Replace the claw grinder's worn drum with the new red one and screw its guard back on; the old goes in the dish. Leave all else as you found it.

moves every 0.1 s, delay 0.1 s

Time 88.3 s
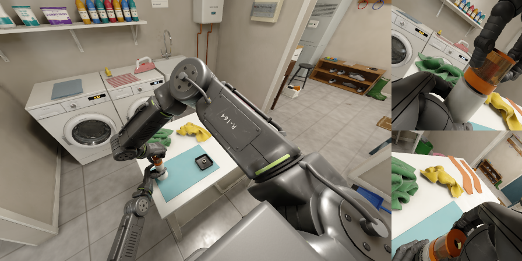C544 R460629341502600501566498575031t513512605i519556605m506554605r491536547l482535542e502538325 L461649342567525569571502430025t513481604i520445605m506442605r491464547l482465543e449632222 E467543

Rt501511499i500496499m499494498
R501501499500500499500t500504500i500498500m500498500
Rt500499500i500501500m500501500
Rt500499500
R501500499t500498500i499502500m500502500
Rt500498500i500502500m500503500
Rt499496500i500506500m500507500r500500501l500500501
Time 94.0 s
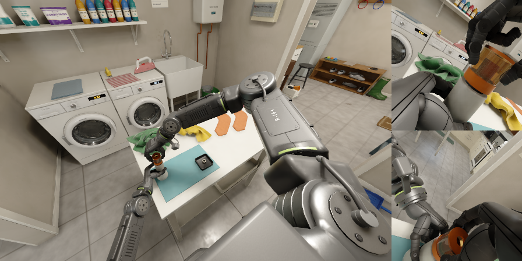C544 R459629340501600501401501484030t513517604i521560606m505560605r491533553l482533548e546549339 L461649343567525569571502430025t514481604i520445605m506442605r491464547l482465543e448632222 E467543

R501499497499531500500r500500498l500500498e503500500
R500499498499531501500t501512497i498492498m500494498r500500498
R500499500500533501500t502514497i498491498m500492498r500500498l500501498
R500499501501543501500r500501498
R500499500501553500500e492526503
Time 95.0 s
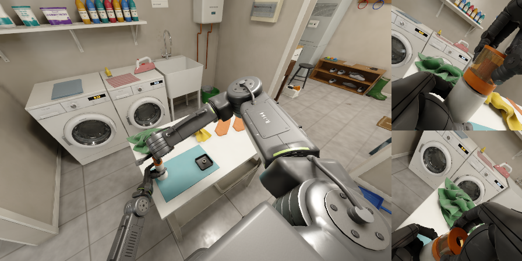C544 R459629340500600499448501586030t513517604i520560606m505560605r492534548l482535543e536554339 L461650343567525569571502430025t513481604i520445605m506442605r491464547l482465543e449632221 E467543

R501499499501566498500e429467474
R501499499501566498500e432470468
R501498499501563498500e439477466
R500498498501546499500e458486474
R500498499501526500500
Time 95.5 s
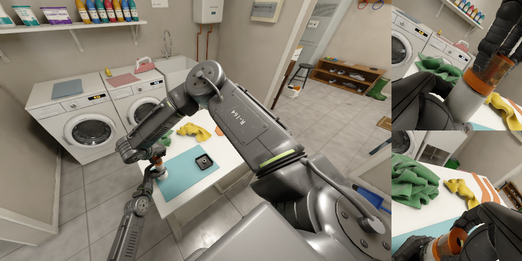C544 R459629341500600499548501588030t513516604i520559606m505559605r492535547l482535543e508541329 L461649343567525569571502430025t513481604i520445605m506442605r491464547l482465543e449632222 E467543

hold
Rt500510498i500494499m501496499r500501499
hold
Rt501511498
hold
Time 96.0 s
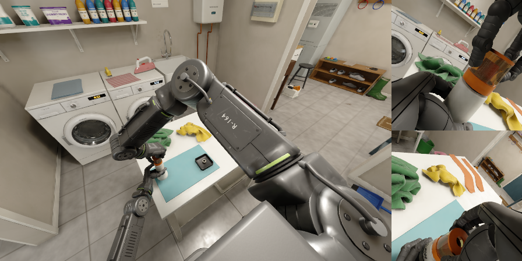C544 R459629340500600500566500575031t512516604i520559606m505560606r492536547l482535543e503539325 L461649342567525569571502430025t513481604i520445605m506442605r491464547l482465543e449632221 E467543

hold
R501499499
R502499499
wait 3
Rt500506499i499496499m500497499
Rt500501500i500499500m500499500
Rt500499500i500501500m500501500
Rt500499500i500502500m500502500
Rt500499500i500503500m500503500
Rt500498500i500503500m500503500
Rt500493500i500509500m500508500r500499501l500499502
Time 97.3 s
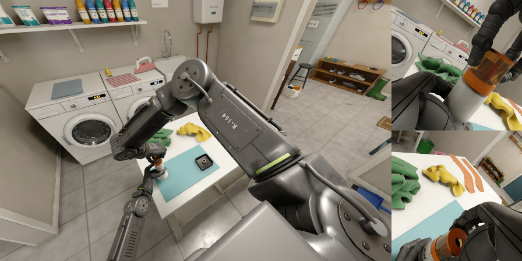C544 R460629340500600500566500575035t513513605i521561606m506562606r492536547l482535543e503539326 L461649342567525569571502430025t513481604i520445605m506442605r491464547l482465543e449632221 E467543

Rt500493500i499509500m500508500r500498505l500499503
Rt500496500r500499504l501498503
Rr500499506l501499504
R500499499500491500500t500501500
R500499499500471500500r500500504l500500503
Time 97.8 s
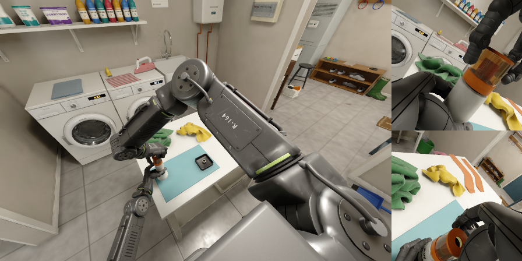C544 R460629340500600500566500575051t513507605i520571606m506570606r492534551l482533546e503539326 L461649342567525569571502430025t513481604i520445605m506442605r491464547l482465543e449632221 E467543

R501500499500452500500r500500502
R502500498500441500500e536493517
R501499498500437500500e547502523
R500499498500436500500e560516528
R500500498500435500500e569528528
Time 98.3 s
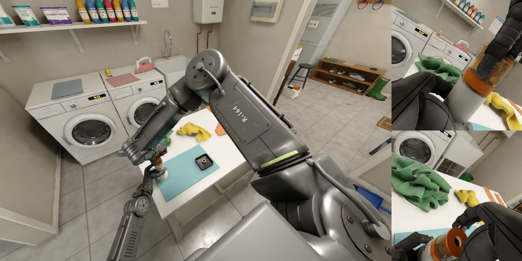C544 R460629341500600500509500600050t513508605i520571606m506571606r492534555l482533550e513536330 L461649343567525569571502430025t513481604i520445605m506442605r491464547l482465543e449632222 E467543

R501499498500435501500e575538524
R502499499500435501500e569532516
R502499500500436501500e560523509
R501499501501440501500e542515503
R500499500500448502500e526506501 Le498500501
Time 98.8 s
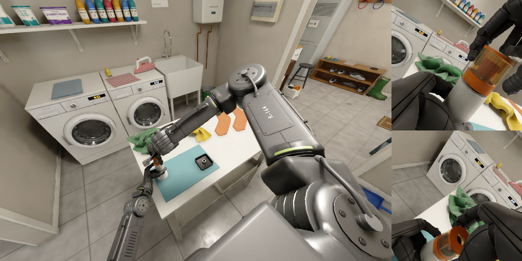C544 R459629340501600499431502572050t513508605i520571606m506571606r492534555l482533550e540547339 L461649342567525569571502430025t513481604i520445605m506442605r491464547l482465543e449632221 E467543

R500499500500456502500
R499498501500461502500e496485498
R498498501500464501500e499501500
R498498501500464501500
R499498500500463501500
